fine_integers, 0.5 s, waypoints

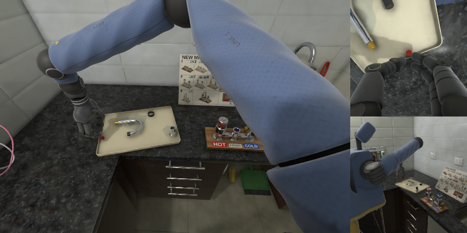R 647 318 64, 0 0 -100, -94 35 1, 12, tips 0 -18 176, 15 16 178, -15 17 178. Base. Head -6 44. Camera 139 -8 620, 71 -7 -70, -10 -99 0
64686,31778,6356,17909,-25791,-80,1189,0,-1799,17643,1517,1610,17830,-1517,1668,17805,0,0,0,-1021,7657

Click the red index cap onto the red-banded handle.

64686,31562,6352,17967,-25819,-87,1208,0,-1829,17654,1517,1625,17839,-1517,1658,17810,4,-8,-7,-843,7680
